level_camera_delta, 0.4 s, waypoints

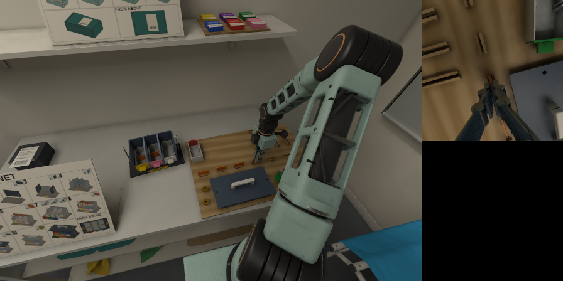R 220 692 525, 0 100 0, 25 0 -97, 2. Base. Head -12 47. Camera 740, 0 73 68, 100 0 0

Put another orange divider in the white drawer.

R498485500500500500498 B500500500
